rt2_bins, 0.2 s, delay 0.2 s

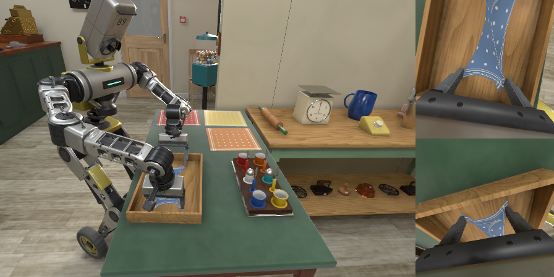R 567 -263 21, -12 26 -96, -90 -43 0, 87. L 454 -66 21, 16 -31 -94, -89 -46 0, 91. Base. Camera 907 -696 543, -38 80 -46, 89 45 4

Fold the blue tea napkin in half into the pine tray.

0 127 131 128 128 128 128 51 129 126 129 128 128 128 42 128 128 128
